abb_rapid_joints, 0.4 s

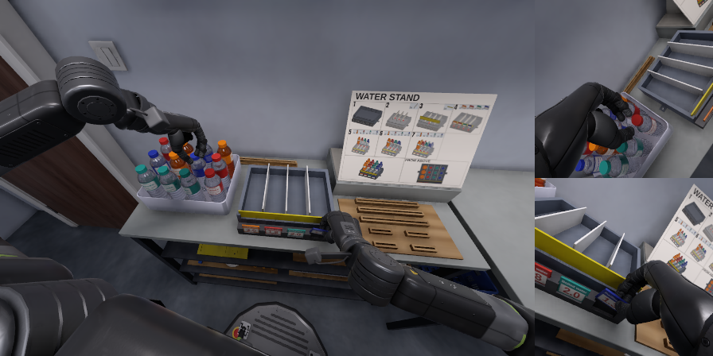R joints 50 40 -81 136 2 -82 81, 380 -48 81, 26 17 -95, 94 18 29, 0, tips 15 38 124, 23 53 125, 6 52 125, -10 43 56, -22 41 51. L joints 111 88 -86 131 86 -75 33, 370 323 282, 0 0 -100, -98 21 0, 15, tips 15 -32 125, 24 -62 125, 7 -62 126, -10 -40 66, -21 -39 59. Torso joints 278. Base. Head 19 45. Camera 93 27 587, 63 23 -74, 32 -95 -2
T_ROB_R: MoveAbsJ [50.3,39.5,-80.9,135.7,2.3,-81.6,80.6], vmax, fine, tool0;
T_ROB_R: g_MoveTo 0.0;
T_ROB_R: Set_thumb [14.6,38.3,123.6];
T_ROB_R: Set_index [23.3,53.3,124.7];
T_ROB_R: Set_middle [5.7,52.1,124.5];
T_ROB_R: Set_ring [-10.0,42.9,56.2];
T_ROB_R: Set_little [-21.8,41.4,50.9];
T_ROB_L: MoveAbsJ [111.1,88.1,-85.7,131.0,85.7,-75.0,33.1], vmax, fine, tool0;
T_ROB_L: g_MoveTo 15.1;
T_ROB_L: Set_thumb [14.7,-31.6,124.5];
T_ROB_L: Set_index [23.7,-61.7,125.2];
T_ROB_L: Set_middle [6.5,-61.7,125.6];
T_ROB_L: Set_ring [-9.8,-40.1,65.9];
T_ROB_L: Set_little [-21.1,-39.4,59.3];
Set_torso [277.6];
Set_base [0.0,0.0,0.0];
Set_head [18.7,44.9];

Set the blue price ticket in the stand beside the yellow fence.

T_ROB_R: MoveAbsJ [50.8,40.7,-81.6,135.4,1.7,-80.0,81.4], vmax, fine, tool0;
T_ROB_R: Set_thumb [14.7,50.2,119.6];
T_ROB_R: Set_index [22.4,48.9,122.9];
T_ROB_R: Set_middle [5.3,45.4,120.9];
T_ROB_R: Set_ring [-10.1,43.2,56.1];
T_ROB_R: Set_little [-21.4,41.5,50.9];
T_ROB_L: g_MoveTo 14.6;
T_ROB_L: Set_thumb [14.8,-32.4,124.5];
T_ROB_L: Set_middle [6.4,-62.1,125.6];
T_ROB_L: Set_little [-21.7,-39.5,58.8];
